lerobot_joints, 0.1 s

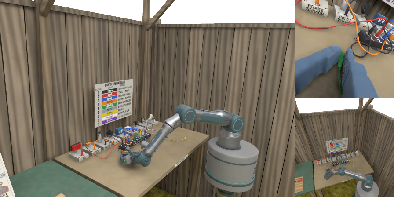R joints -54 71 68 -84 67 -52, 639 445 858, 85 -40 -36, -37 -92 13, 11. Torso joints 188. Base. Camera -178 1619 1619, 47 -85 -23, -87 -49 5
{"j1.pos": -53.7, "j2.pos": 71.2, "j3.pos": 68.1, "j4.pos": -84.1, "j5.pos": 67.0, "j6.pos": -51.9, "grip.pos": 12, "t1.pos": 188.3, "forward.pos": 0.0, "left.pos": 0.0, "turn_left.pos": 0.0}

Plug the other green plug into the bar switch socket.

{"j1.pos": -53.7, "j2.pos": 71.3, "j3.pos": 68.2, "j4.pos": -84.0, "j5.pos": 67.0, "j6.pos": -52.1, "grip.pos": 10, "t1.pos": 188.2, "forward.pos": 0.0, "left.pos": 0.0, "turn_left.pos": 0.0}
